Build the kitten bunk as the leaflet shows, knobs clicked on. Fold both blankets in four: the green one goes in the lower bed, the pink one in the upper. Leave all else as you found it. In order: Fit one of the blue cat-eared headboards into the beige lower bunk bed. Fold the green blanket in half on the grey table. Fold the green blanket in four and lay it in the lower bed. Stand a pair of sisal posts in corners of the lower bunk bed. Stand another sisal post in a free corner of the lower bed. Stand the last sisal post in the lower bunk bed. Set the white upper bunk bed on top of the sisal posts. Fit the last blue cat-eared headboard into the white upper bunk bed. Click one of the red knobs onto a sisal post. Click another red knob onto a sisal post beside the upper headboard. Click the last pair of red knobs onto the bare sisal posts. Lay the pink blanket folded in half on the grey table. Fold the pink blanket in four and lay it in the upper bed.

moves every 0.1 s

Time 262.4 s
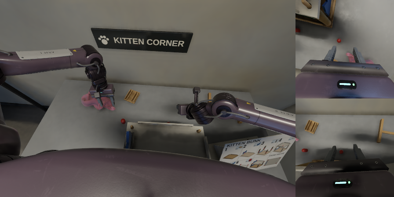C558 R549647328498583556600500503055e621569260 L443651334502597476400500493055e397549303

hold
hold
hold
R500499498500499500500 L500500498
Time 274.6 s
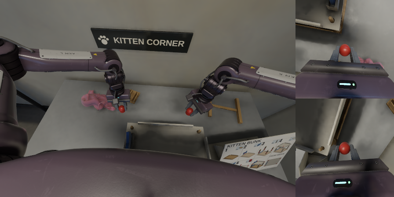C558 R556647318480598493464499593032e617553274 L465650324500597476400500498032e407549309

R515497474500514500500 L518487476500502500500e506494503
R515499473500514500500 L517489475500502500500e509487505
R514500473499514500500 L515493474e509492504
R513500475499513500500 L514496474e507500503
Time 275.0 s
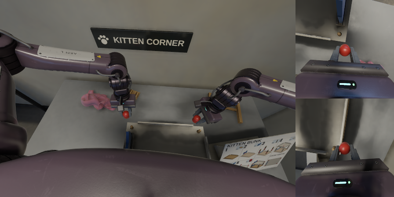C558 R563646306479598497485500599032e624552260 L472645314500597476400500500032e409544310

R512500478500511500500 L512499476e505504503
R510499480500510500500 L510500478e505504503
R508500483500508500500 L507501481e505503502
R506500487500507500500 L506500485
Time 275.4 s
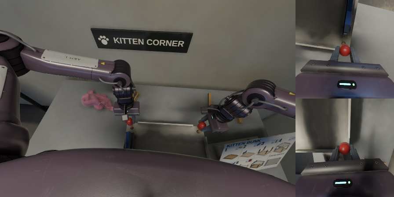C558 R567647299479598500500500600032e628552248 L477646305500597476400500500032e411547312

R504499491500505500500 L504500490
R502499494500502500500 L502500494
hold
R499500498
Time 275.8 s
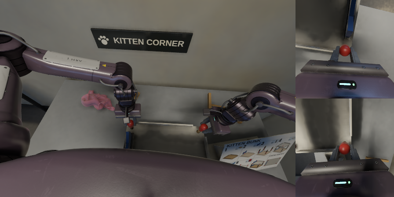C558 R568647297479598501503500600032e629552245 L478646303500597476400500500032e412547312

hold
R499499499
hold
L499500498
R498499499
hold
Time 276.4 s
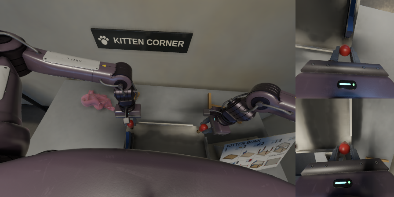C558 R568647297479598501503500600032e629552245 L478646303500597476400500500032e412548312

R498500499
hold
R499499499
L499499499
R499500499 L499500499
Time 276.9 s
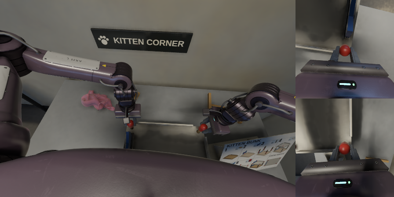C558 R568647297479598501503500600032e629552245 L478646303500597476400500500032e412548312

R499501499500501499500 L499501499
R498503499 L498504499
R498506499 L498506498500501500500
R498507499 L499507498
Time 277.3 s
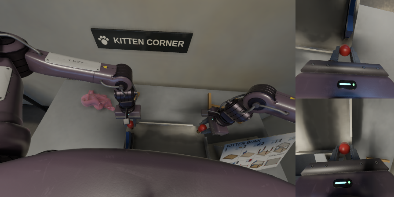C558 R568649297480598501504500600032e628553246 L478649302500597475400500500032e412549312

R498506499 L499507499
R498507498 L499507499
R498507498 L499508499
R498507499 L498508498
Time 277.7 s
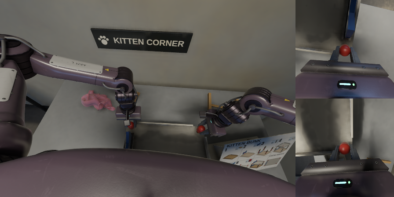C558 R567652296480598501504500600032e628554247 L478652302500597476400500501032e413550312

R499507499 L498507498
R500506499 L499507499
R499506499 L499507499
R498506499 L499506499
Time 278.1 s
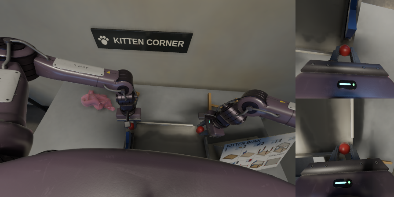C558 R567656296480598501504500600032e628555248 L478655302500597476400500500032e413552312

R498503499 L499504499
R499501499 L499502499
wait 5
L498500499
hold
L498500499
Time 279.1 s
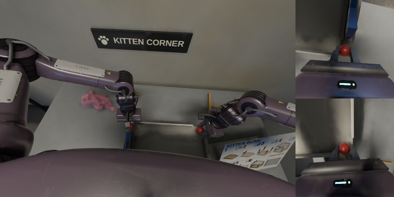C558 R567657296480598501504500600032e628555248 L478657302500597476400500500032e413553312

L498500499
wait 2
R498501499 L498501499
R498502499 L498502499
R499503499 L498504499
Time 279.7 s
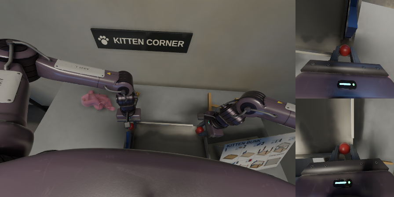C558 R567657296480598501504500600032e627555249 L477657302500597476400500500032e413553312

R499504499 L499505499
R499505499 L499505499
R499505499 L499505499
R499505499 L499505499
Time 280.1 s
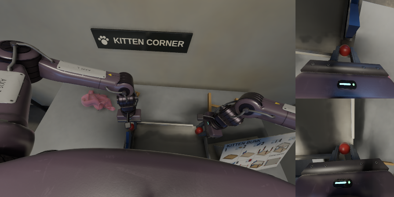C558 R567659297479598501504500600032e627556249 L478659303500597475400500500032e414555313

R499506499 L498507499
R499508500 L498509499
R499510500 L498511499
R499511499 L497511499
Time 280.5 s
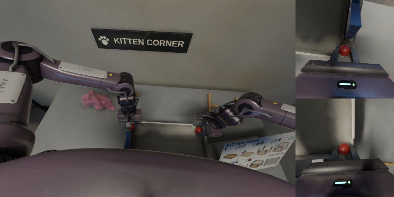C558 R567660298479598501504499600032e627556251 L478660304500597476400500500033e415555314

L497511499
R500509499
hold
hold
R499506499 L497507498
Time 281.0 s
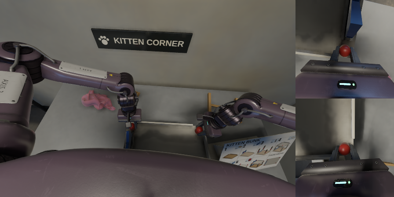C558 R567661298479598501504500600032e627557251 L478660304500597476400500500032e415556314

R500505499 L497506498
R500503499 L497504498
R499501499 L497502498
R499498498 L497499498
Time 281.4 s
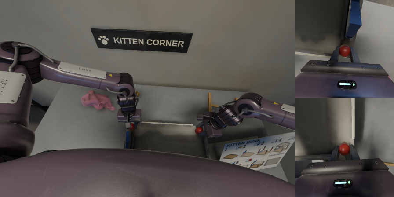C558 R567660297479598501504500600032e627556250 L478660303500597475400500500032e414555313

R499496498 L498498499
R499495499 L498496499
R499494499 L499495498
hold
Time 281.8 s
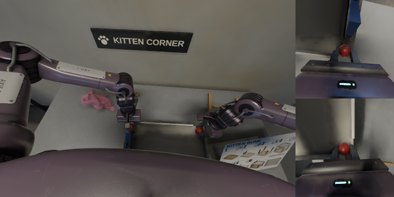C558 R567659296480598501504500600032e627556249 L477659302500597475400500500032e413555312

hold
hold
hold
R499499499
R499500499 L498498499
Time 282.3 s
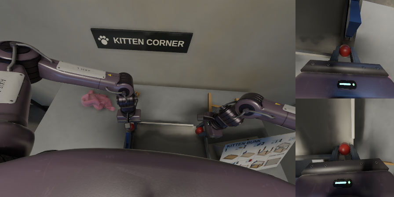C558 R567660296480598501504500600032e627556249 L477659302500597476400500500032e414555312

R499501499
R499502499 L499497499
R499503498
L499496500
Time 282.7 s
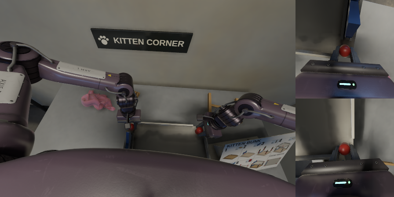C558 R567660296480598501504500600032e627556249 L477660302500597476400500500032e414555312

R499501498
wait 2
L499497499
L499499499
L499500499
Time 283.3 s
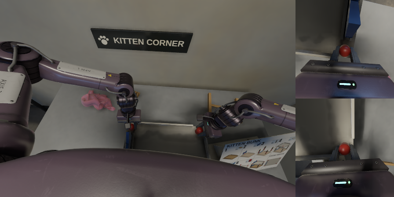C558 R567660296480598501504500600032e627556249 L478660302500597476400500500032e414555312

L499501499
L499501499
L498502499
L498503499
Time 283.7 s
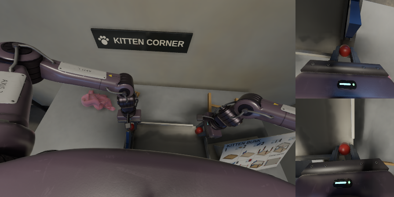C558 R567661297480598501504500600032e627557250 L478660303500597476400500501032e414556313

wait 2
L498502499
R499500499500500499511 L498501499501500500511
R499499499 L498500499
L498500499500500500500
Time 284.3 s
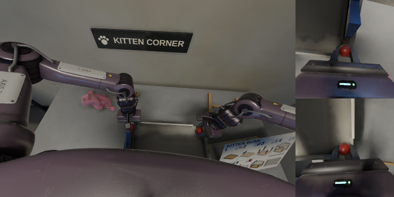C558 R567660297480598501504500600032e627556250 L477660303500597476400500501037e414555313

hold
L499499499
L499499499
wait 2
R499496499 L499496499
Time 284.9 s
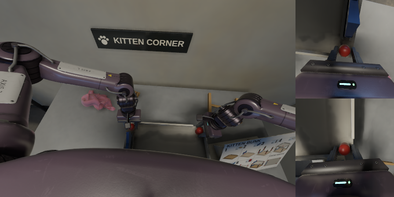C558 R567660297480598501504500600043e627557250 L477660303500597476400500501043e414555312

R499493499 L499491499
R500490499 L499483500e498489500
R500486499 L500477500500499500500e499485501
R499481499 L501474503500497500500
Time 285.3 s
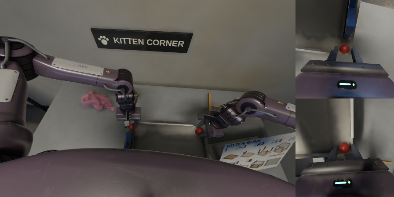C558 R568656297480598501504500600043e628555248 L478653303500597476400500500043e413551312

R499479500 L501476508500495500500
R498480503499501500500 L502485516500491500500
R497483508499502500503 L503493524501487500503
R494488514500503499500e496494517 L503499528501484500500
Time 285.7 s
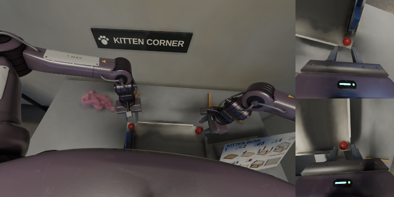C558 R567647299480598501505500600043e628553248 L479646311503597477401500486043e411548312

R494493519500504498504e494495523 L504502529501483500504
R493497522500505498500e492501525 L504502530501483500500
R492500523500505498506e490503527 L504501529501484500500
R492501523500505498500 L505501528501484501500
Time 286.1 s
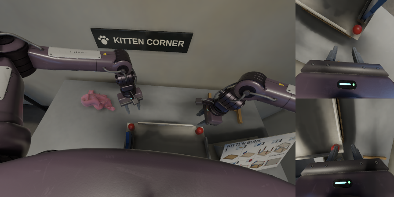C558 R565646308483599502513500599043e625552257 L481647324509597479408500461047e413549312

R492502522500506498507 L505502529502483501503
R490505520500506498500 L505505529502483501500
R489507520500505498500 L505508528502483501500
R488509519500505498500 L505510528502483501500
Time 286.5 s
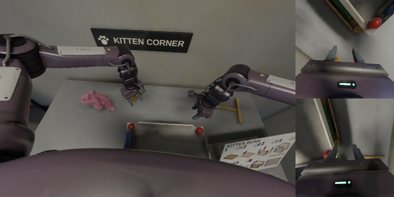C558 R561649318486599502521500598050e620554268 L484649337512598484421499439050e417552314

R487512517500505498500 L505511528501484501500
R486514516500505498500 L505512528501484502500
R487514516500505498503 L506512528502483502503
R487513515500505499500 L506512528502483502500
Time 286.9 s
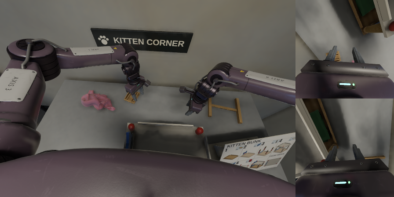C558 R556655326490599503529500596050e613558278 L487655350513599489440499420050e425556315

R487513515500505499500 L505512527502484502500
R487513515500504499500 L506511527502484502500
R487513514500504499504 L505511526502484502500
R488512513500504498500 L504510524502486501500
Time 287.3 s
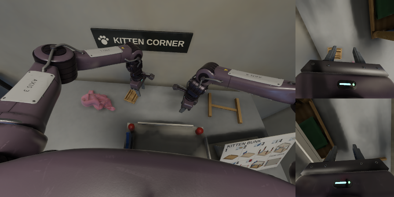C558 R550661333491600503535501594053e605562285 L490660363512599494461499408053e436561317

R489511512500504498500 L504509521502487501500
R491509510500503499500 L503507518501489501500
R493506507500502500500 L502506513501491501503
R495504505500502500500 L502503508501494501500
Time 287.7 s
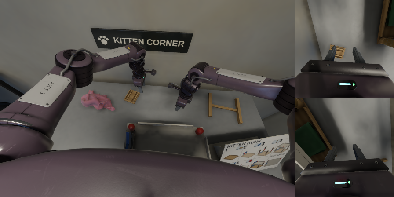C558 R546665338493600502540501592054e599565289 L492664371511599497478499402053e446565316

R497502502 L501501504501497501500
R499500500e494498505
R499500499
hold
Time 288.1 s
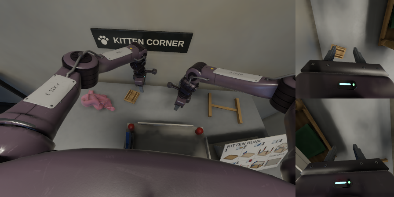C558 R545666339493600502541501591054e597564290 L492665373510599498480500402056e449565316

hold
hold
hold
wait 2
L498499496
